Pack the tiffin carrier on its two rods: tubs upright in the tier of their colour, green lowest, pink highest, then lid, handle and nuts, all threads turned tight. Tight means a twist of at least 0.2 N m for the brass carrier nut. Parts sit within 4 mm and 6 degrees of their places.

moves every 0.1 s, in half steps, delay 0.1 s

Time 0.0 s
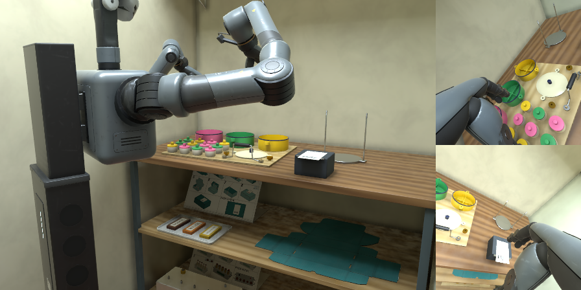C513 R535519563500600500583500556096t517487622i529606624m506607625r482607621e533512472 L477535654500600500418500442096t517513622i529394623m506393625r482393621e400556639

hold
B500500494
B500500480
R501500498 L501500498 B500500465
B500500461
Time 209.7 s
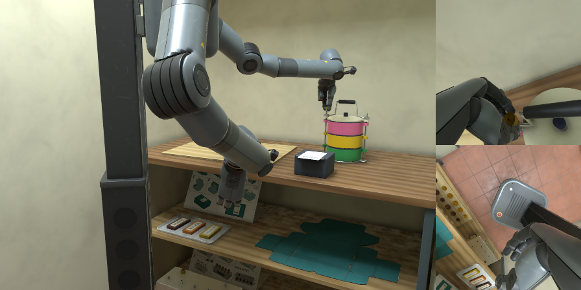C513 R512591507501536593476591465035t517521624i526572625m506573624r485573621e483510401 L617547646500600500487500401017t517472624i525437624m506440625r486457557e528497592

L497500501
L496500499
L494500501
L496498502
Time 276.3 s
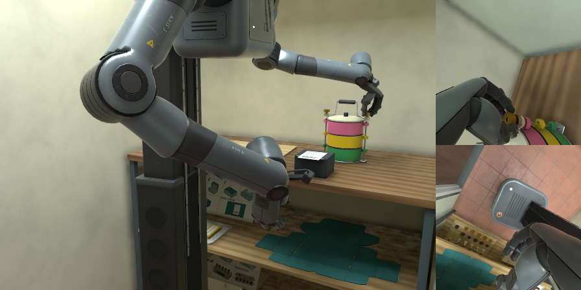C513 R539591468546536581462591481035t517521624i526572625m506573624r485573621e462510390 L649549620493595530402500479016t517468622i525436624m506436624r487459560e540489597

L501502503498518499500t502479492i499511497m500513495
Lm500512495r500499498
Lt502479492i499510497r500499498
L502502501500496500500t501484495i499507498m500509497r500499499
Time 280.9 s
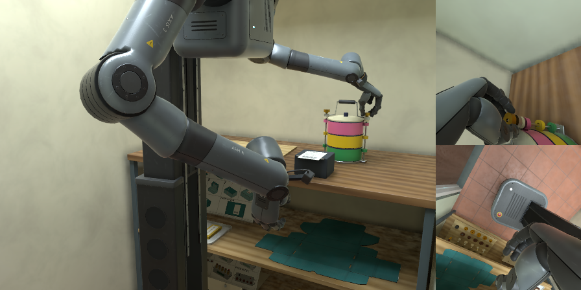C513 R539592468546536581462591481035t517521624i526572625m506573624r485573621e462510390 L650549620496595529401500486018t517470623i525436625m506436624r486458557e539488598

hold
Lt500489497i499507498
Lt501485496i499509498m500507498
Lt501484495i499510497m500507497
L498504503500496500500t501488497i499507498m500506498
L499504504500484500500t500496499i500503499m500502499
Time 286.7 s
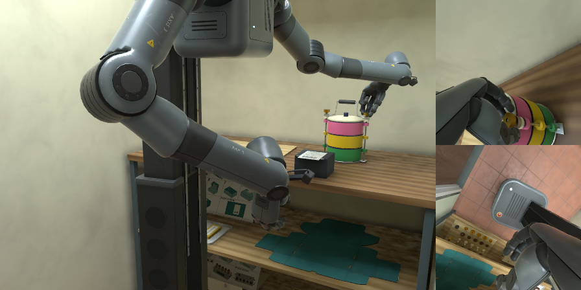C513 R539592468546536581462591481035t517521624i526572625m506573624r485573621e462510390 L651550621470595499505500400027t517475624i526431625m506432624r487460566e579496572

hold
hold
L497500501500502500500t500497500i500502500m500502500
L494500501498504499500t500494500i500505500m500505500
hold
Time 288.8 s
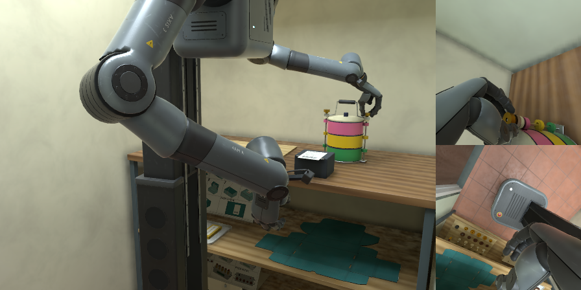C513 R539591468546536581462591481035t517521624i526572625m506573624r485573621e462510390 L649549620496596529401501484017t517469623i525436624m506434624r487459557e539490597

L505502503500442500500t500500499i500498500
L507502504502416501500t501500500i500498500m500498500
L508500503501404503500t501501500i500498500m500497500
L509500501502404501500m500498500
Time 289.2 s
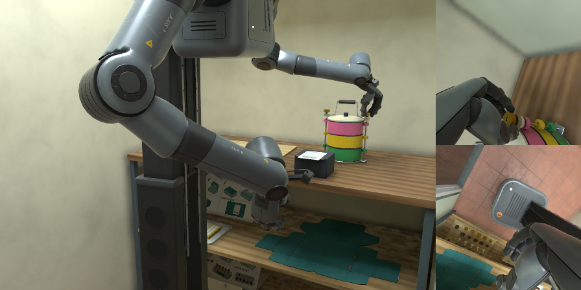C513 R538591468546536581462591481035t517521624i526572625m506573624r485573621e462510390 L650550621482596523421500439022t516472623i525433624m506432624r487459558e551498589

L508498503502404501500m500501500
L505496503502408501500t500499499i500501500e600498442
L503496502502416501500
L501496506502430501500
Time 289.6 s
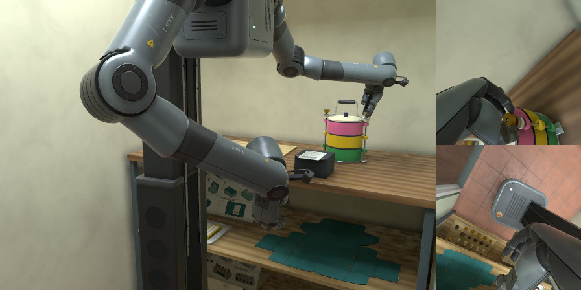C513 R539591468546536581462591481035t517521624i526572625m506573624r485573621e462510390 L650550621472596506480500402023t517472623i525433624m506432624r487459558e571498577

L499498504502460501500
hold
hold
hold
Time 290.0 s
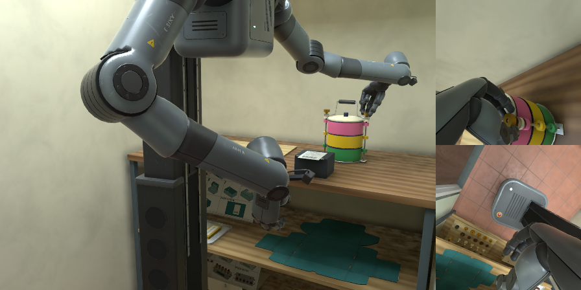C513 R539592468546536581462591481035t517521624i526572625m506573624r485573621e462510390 L650550621471596499505500400023t517472623i525433624m506433624r487459558e578496573

hold
L500500500
Lt500503501i500504500m500504500r500501509
L497500501499502502500
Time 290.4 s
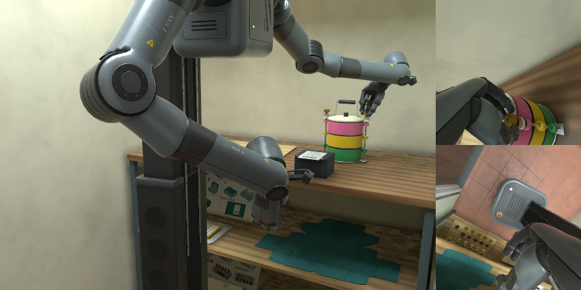C513 R539592468546536581462591481035t517521624i526572625m506573624r485573621e462510390 L650550621471596499505500400023t517472623i525433624m506433624r487459558e578496573

L497500501499504502500t500501500i500499500m500499500
L499500497500504500500t501487497i500504498m500504498r500499500
L499500494500524500500t503474492i499510497m500509496r500500497
L500502493498562499500t503473490i499513496m500512495
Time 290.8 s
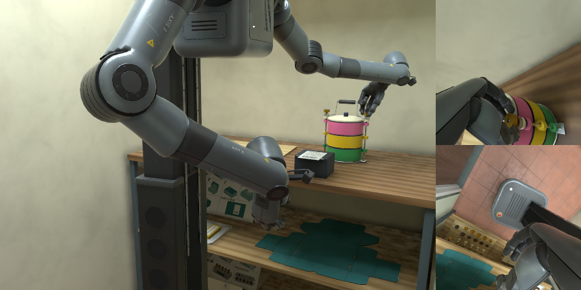C513 R539592468546536581462591481035t517521624i526572625m506573624r485573621e462510390 L650550621470595501496500400017t517469622i525435624m506436623r487460565e575498575

L497502493498586499500t502481494i499511497m500509497r500500497
L495502494498594499500t503478492i499512496m500511496r500500497e397498566
L493502496498594499500t503476490i499515495m500512494r500500497e401482564
L491504496497594501500t503473489m500513494r500500497e409472556
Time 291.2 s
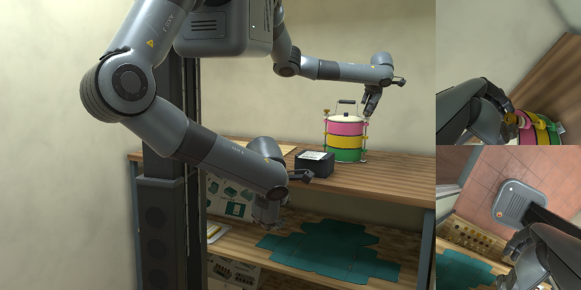C513 R539591468546536581462591481035t517521624i526572625m506573624r485573621e462510390 L650550621476595518440500420016t517468622i525435624m506436624r487460562e553498588

L492504497497594501500t503475490r500500497e420464547
L493504500498594499500m500512495e435452543
L494502501498574499500t503477491i499514495r500499498
L496502502498536499500t503478492i499513496m500511496
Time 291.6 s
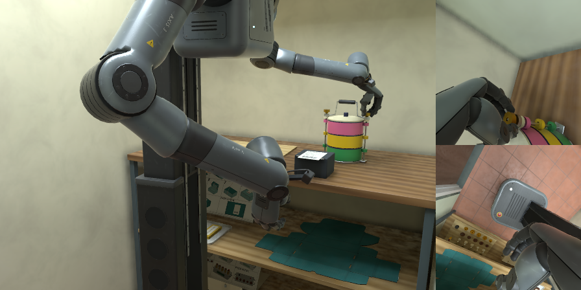C513 R539591468546536581462591481035t517521624i526572625m506573624r485573621e462510390 L649549621494595529403500478016t517468622i525435624m506436623r487460559e540489597

Lt503479493r500499499
Lt502480493m500510496r500499499
Li499512496r500499499
L500502500499492502500t501490497i500506498m500505498
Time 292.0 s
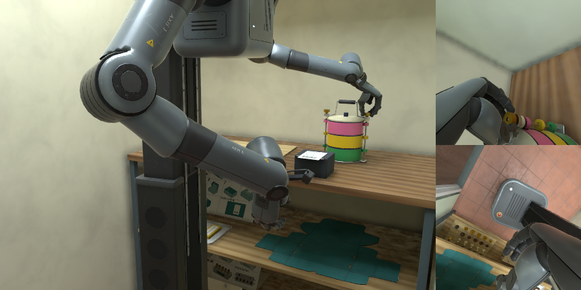C513 R539592468546536581462591481035t517521624i526572625m506573624r485573621e462510390 L649549621497595529401501486016t517469623i525435624m506436624r487458557e539488598

L503502499499478502500t501500500i500499500m500501500r500501501
L504504498502456501500t500501500m500499500r500501501
L506504499502428501500t501501500i500498500m500498500
L506502499502410501500t500501500i500498500m500498500
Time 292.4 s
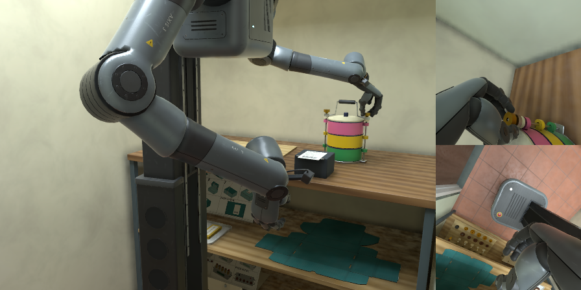C513 R538591468546536581462591481035t517521624i526572625m506573624r485573621e462510390 L650550620489596527407500463020t516471623i525434624m506434624r487459558e544494593

L506498502502404501500t500501500
L508498503502402501500t500501500i500499500m500499500
L505496503502402501500i500500501
L505494503503410502500i500501500m500501500e599492444
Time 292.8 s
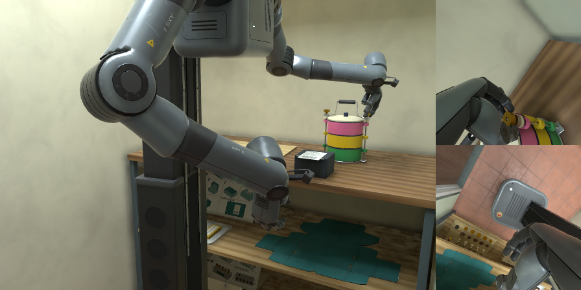C513 R539591468546536581462591481035t517521624i526572625m506573624r485573621e462510390 L650550621474596512456499410023t517472623i525432624m506432624r487459558e564500581

L502496504503422502500m500501500
L499496504503446499500t500502500r500500502
L499496502503476499500
hold
